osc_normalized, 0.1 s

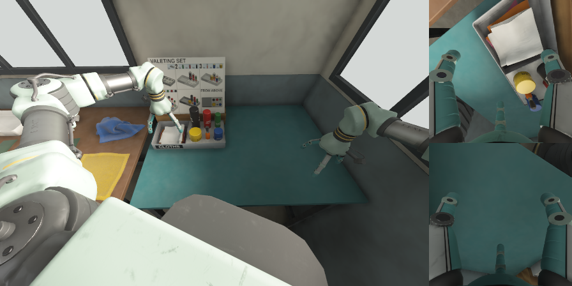R 582 -258 130, 0 0 -100, -30 95 0, 142, tips 0 -82 147, 71 41 146, -71 41 146. L 493 442 172, 0 1 -100, 91 41 0, 142, tips 0 83 147, 71 -41 146, -71 -41 147. Base. Head 22 50. Camera 98 30 654, 59 24 -77, 38 -93 0

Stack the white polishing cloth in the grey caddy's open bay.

[0.000, 0.000, 0.000, 0.000, 0.000, 0.000, -1.00, 0.000, 0.000, 0.000, 0.000, 0.000, 0.000, 0.000, 0.000, 0.000, -0.060, -0.016, 0.009, -0.002, 0.009, 0.009, -1.00, 0.000, 0.000, 0.000, 0.000, 0.000, 0.000, 0.000, 0.000, 0.000, 0.000, 0.000, 0.000, 0.000, 0.000]
